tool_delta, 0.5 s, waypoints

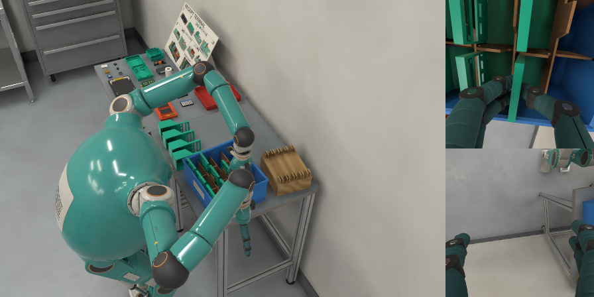R 52 1158 818, -1 100 0, -34 0 94, 126, tips 0 -75 146, 12 74 147, -12 74 147. L 66 1299 1144, -5 100 -1, 84 5 54, 0, tips 0 5 145, 12 -6 145, -12 -8 146. Base. Camera 2201, 0 70 72, 100 0 0

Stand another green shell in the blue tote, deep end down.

R500500500 L500500502500500500509t500510501i500491501m500491500 B500500500
